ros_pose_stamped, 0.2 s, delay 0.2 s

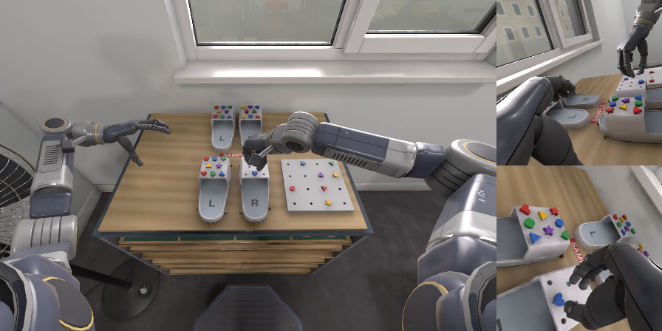R 505 -22 123, 1 1 -100, 76 66 1, 22, tips 16 28 125, 24 65 126, 6 66 125, -10 41 66, -22 39 59. L 545 298 155, -8 -65 -76, -52 68 -52, 96, tips 15 23 117, 21 -116 118, 4 -117 119, -12 -117 115, -28 -114 95. Base. Head 0 52. Camera 111 2 621, 61 0 -79, 0 -100 0
right_pose: {position: {x: 0.5049, y: -0.0221, z: 0.1226}, orientation: {x: 0.415, y: 0.910, z: 0.006, w: 0.004}}
right_gripper: {position: 0.0222}
right_thumb: {thumb_x: 0.0159, thumb_y: 0.0280, thumb_z: 0.1245}
right_index: {index_x: 0.0239, index_y: 0.0647, index_z: 0.1258}
right_middle: {middle_x: 0.0059, middle_y: 0.0657, middle_z: 0.1253}
right_ring: {ring_x: -0.0095, ring_y: 0.0406, ring_z: 0.0657}
right_little: {little_x: -0.0216, little_y: 0.0393, little_z: 0.0593}
left_pose: {position: {x: 0.5447, y: 0.2983, z: 0.1554}, orientation: {x: 0.239, y: -0.906, z: 0.324, w: 0.129}}
left_gripper: {position: 0.0960}
left_thumb: {thumb_x: 0.0152, thumb_y: 0.0231, thumb_z: 0.1173}
left_index: {index_x: 0.0214, index_y: -0.1159, index_z: 0.1180}
left_middle: {middle_x: 0.0040, middle_y: -0.1169, middle_z: 0.1195}
left_ring: {ring_x: -0.0122, ring_y: -0.1170, ring_z: 0.1154}
left_little: {little_x: -0.0277, little_y: -0.1141, little_z: 0.0950}
base: {forward: 0.0000, left: 0.0000, turn_left: 0.000}
head: {pan: -0.002, tilt: 0.906}

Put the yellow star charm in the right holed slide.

right_pose: {position: {x: 0.4824, y: -0.0794, z: 0.1323}, orientation: {x: 0.544, y: 0.839, z: 0.006, w: 0.005}}
right_gripper: {position: 0.0219}
right_thumb: {thumb_x: 0.0149, thumb_y: 0.0284, thumb_z: 0.1245}
right_index: {index_x: 0.0239, index_y: 0.0640, index_z: 0.1258}
right_middle: {middle_x: 0.0059, middle_y: 0.0658, middle_z: 0.1253}
right_ring: {ring_x: -0.0095, ring_y: 0.0408, ring_z: 0.0651}
right_little: {little_x: -0.0213, little_y: 0.0394, little_z: 0.0584}
left_pose: {position: {x: 0.5431, y: 0.2975, z: 0.1563}, orientation: {x: 0.239, y: -0.906, z: 0.324, w: 0.129}}
left_gripper: {position: 0.0956}
left_thumb: {thumb_x: 0.0151, thumb_y: 0.0230, thumb_z: 0.1174}
left_index: {index_x: 0.0214, index_y: -0.1166, index_z: 0.1173}
left_middle: {middle_x: 0.0041, middle_y: -0.1169, middle_z: 0.1194}
left_ring: {ring_x: -0.0122, ring_y: -0.1172, ring_z: 0.1153}
left_little: {little_x: -0.0277, little_y: -0.1139, little_z: 0.0947}
base: {forward: -0.0002, left: -0.0002, turn_left: 0.000}
